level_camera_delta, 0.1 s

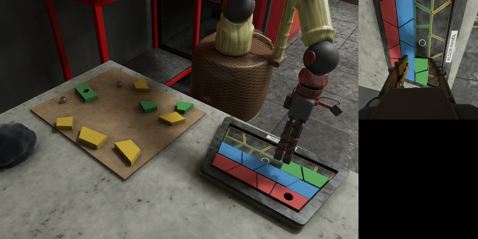R 326 615 609, -11 98 -19, 53 22 82, 60. Base. Camera 709, 1 64 77, 100 -2 0

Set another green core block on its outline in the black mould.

R458492523501484500500 B500500500
